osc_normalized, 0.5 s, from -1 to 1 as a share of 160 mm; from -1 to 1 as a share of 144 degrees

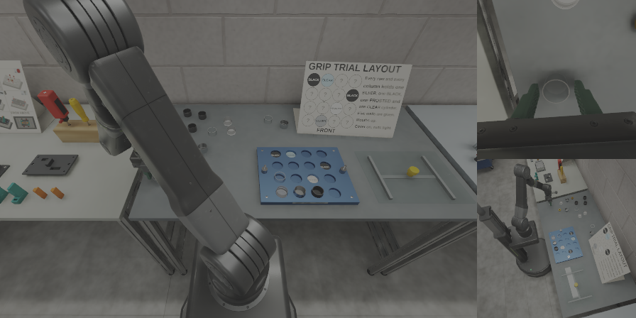R 391 298 25, 0 0 -100, 0 -100 0, 52. Base. Head 0 49. Camera -91 2 670, 66 0 -75, 0 -100 0

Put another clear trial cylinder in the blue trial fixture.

[-0.001, -0.003, 0.026, 0.000, 0.000, 0.000, 0.38, 0.000, 0.000, 0.000, 0.000, 0.000]
